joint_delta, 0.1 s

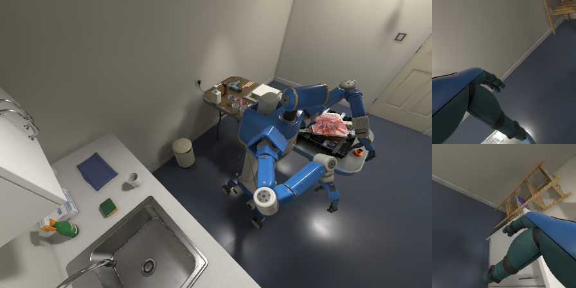R joints 63 72 -35 139 69 -111 92, 452 -208 351, 0 0 -100, 92 -38 0, 89, tips 15 -6 124, 21 98 127, 4 99 125. L joints 87 101 -75 141 73 -68 71, 458 255 323, 0 0 -100, -100 -7 0, 90, tips 15 6 125, 21 -99 125, 4 -99 125. Torso joints 602. Base. Camera 353 -816 1171, -51 41 -76, 65 76 -2

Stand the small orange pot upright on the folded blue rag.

R500500499500499500500501t500500500i500504498m499500501 L449587480473494577423499t500500499i500500500m500500500 B500500500
